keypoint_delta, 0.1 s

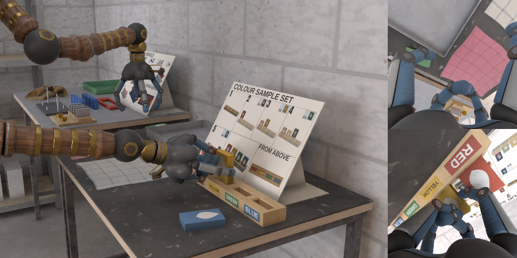R 70 411 1130, 85 35 40, 30 -94 17, 0, tips 0 20 147, 32 1 179, 0 -23 110, -43 0 184. L -220 351 1680, 0 100 0, 29 0 -96, 94, tips 0 139 161, 67 0 179, 0 26 113, -67 0 179. Base. Camera 487, 0 26 97, 100 1 0

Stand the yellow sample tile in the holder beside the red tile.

R500508500500500500500500500t500510487i493501498m500497502r508502498 L500500500501500496498500504t500499501i501500500m500500501r500500500 B500500500
